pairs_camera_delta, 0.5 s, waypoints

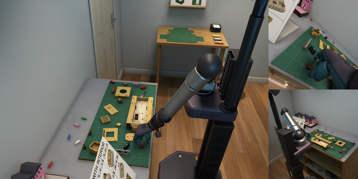R 40 298 1243, -1 82 58, -99 -8 10, 20, tips 14 22 124, 15 71 125, 6 43 74, -10 40 66, -21 39 60. Base. Camera 1010, 0 -82 -58

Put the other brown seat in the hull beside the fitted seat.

position x=+0 y=+14 z=+9 rotation rx=+0.1 ry=+0.0 rz=+0.0 grip=-1 thumb thumb_x=+0 thumb_y=+2 thumb_z=+0 index index_x=+0 index_y=-3 index_z=+0 middle middle_x=+0 middle_y=+0 middle_z=+0 ring ring_x=+0 ring_y=+0 ring_z=-1 little little_x=+0 little_y=+0 little_z=+0 | base forward=+0 left=+0 turn_left=+0.0
